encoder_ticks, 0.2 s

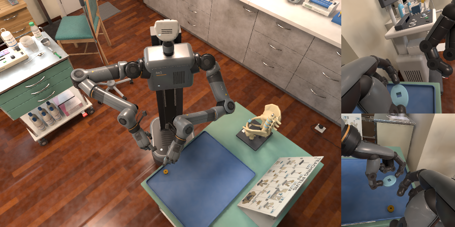R joints 44 96 -51 141 72 -38 69, 484 -146 225, -12 45 -89, 99 15 -6, 28, tips 17 16 108, 27 77 109, 6 43 74, -13 40 67. L joints 44 28 -49 110 31 -69 56, 571 -77 184, 0 -31 -95, -93 34 -11, 24, tips 17 -18 108, 26 -74 109, 6 -44 66, -13 -42 59. Torso joints 663. Base. Camera 1100 -79 1389, -57 4 -82, 11 99 -3
2552,3140,1466,3650,2862,1614,2837,28,17,16,108,27,77,109,6,43,74,-13,40,67,2547,2366,1493,3296,2398,1260,2686,24,17,-18,108,26,-74,109,6,-44,66,-13,-42,59,663,0,0,2048

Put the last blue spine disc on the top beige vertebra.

2552,3139,1466,3651,2860,1613,2839,28,17,16,107,27,77,109,6,43,74,-13,40,67,2558,2361,1507,3343,2289,1156,2803,9,18,-23,107,26,-69,107,6,-45,65,-13,-43,58,663,0,0,2048
